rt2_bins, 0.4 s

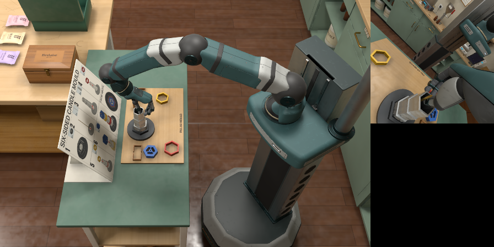R 439 -355 146, 7 7 -100, -82 57 -2, 7, tips 14 35 125, 24 58 126, 6 57 125. Base. Camera 788 530 1418, -30 -48 -82, -86 51 2

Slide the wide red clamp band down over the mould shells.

0 128 127 159 128 128 128 238 128 129 128 128 128 128 128 128 128 128 128 128
